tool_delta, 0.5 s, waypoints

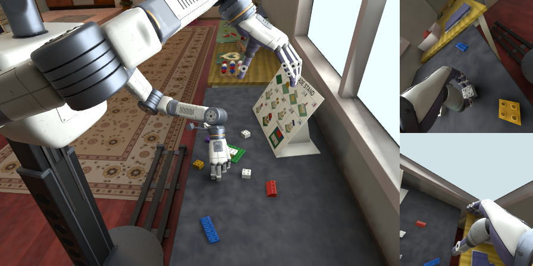R 139 243 572, 0 100 0, 95 0 -31, 96, tips 15 -12 123, 21 106 124, 4 106 125, -13 107 122, -28 104 102. L 21 713 754, 0 100 0, -4 0 100, 26, tips 15 -26 124, 24 -67 125, 6 -68 125, -10 -40 63, -21 -39 57. Base. Camera 734, -3 57 82, 100 6 0

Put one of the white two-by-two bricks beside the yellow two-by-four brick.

R500500500 L476574447501500464485t504468488i497517495m499515494r500500496l500500496 B500500500
